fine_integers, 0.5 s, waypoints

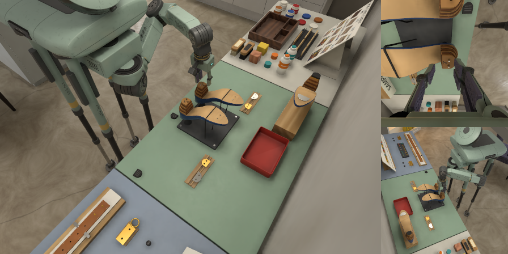R 451 221 991, 1 15 -99, -100 1 -1, 42. Base. Camera 856 -452 1732, -34 47 -82, 82 58 0
45065,22140,99115,-21288,21495,1573,4232,0,0,0

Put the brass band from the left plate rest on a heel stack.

54583,28688,100405,-21792,22006,692,4232,-6,1,0
